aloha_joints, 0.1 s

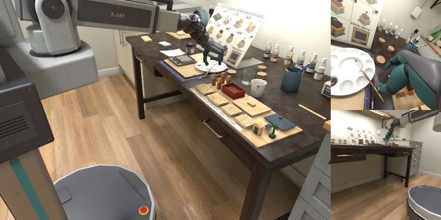R joints 4 76 88 -27 -43 56, 714 -91 838, 13 8 -99, 72 -69 3, 26, tips 15 15 122, 16 76 123, 6 36 87, -9 32 78, -18 32 70. Torso joints 667. Base. Camera -150 -777 1267, 53 65 -54, 77 -64 -2
[0.076, 1.325, 0.088, -0.466, -0.752, 0.984, 0.27, 0.015, 0.015, 0.122, 0.016, 0.076, 0.123, 0.006, 0.036, 0.087, -0.009, 0.032, 0.078, -0.018, 0.032, 0.070, 0.667, 0.000, 0.000, 0.000]

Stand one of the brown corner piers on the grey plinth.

[0.123, 1.332, 0.072, -0.363, -0.718, 0.762, 0.20, 0.015, 0.022, 0.122, 0.015, 0.071, 0.123, 0.006, 0.037, 0.087, -0.009, 0.031, 0.077, -0.018, 0.032, 0.070, 0.667, 0.000, 0.000, 0.000]
